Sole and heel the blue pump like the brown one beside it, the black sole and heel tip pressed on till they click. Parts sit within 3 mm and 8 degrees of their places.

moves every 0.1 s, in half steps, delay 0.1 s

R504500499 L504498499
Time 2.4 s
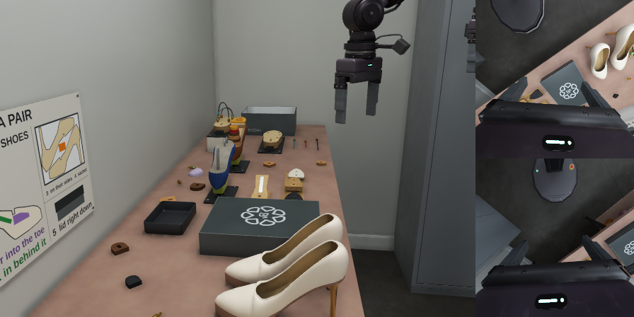C517 R661528525500600500425500434110e738445547 L564548470500600500425500434110e606460409

B501500501
B505500503
R502498501 B511500506
B517500510
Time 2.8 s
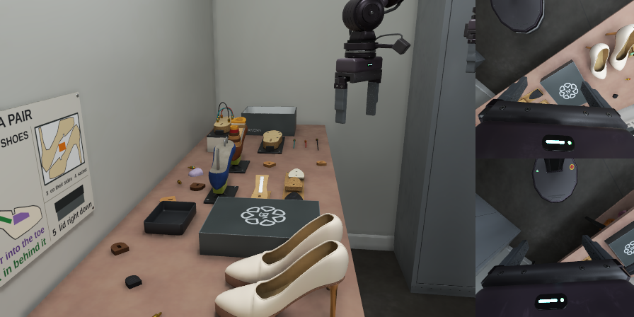C517 R659528526500600500426500433110e736445549 L562547470500600500426500433110e605460410

B522501513
B527501515
B532501518
L503498499 B536501521
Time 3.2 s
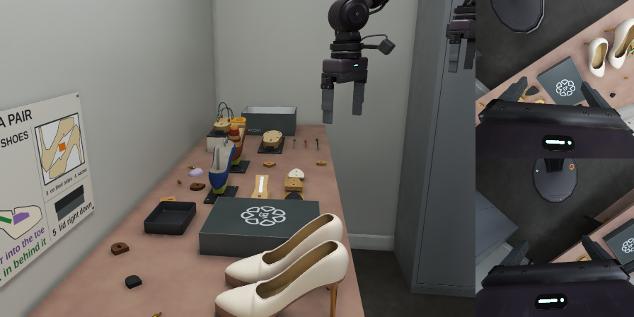C517 R648528532500600500429500430110e723445558 L554548472500600500428500430110e600460414

B539501524
B543501525
B546502527
B549502529
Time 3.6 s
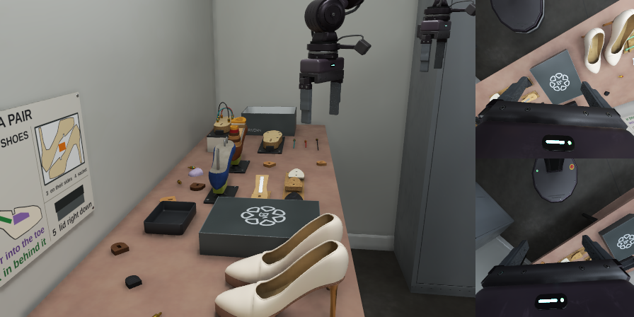C517 R627528542500600500435500424110e703445573 L539548473500600500435500424110e591460419

B551502531
B553502531
B554502531
B555502532
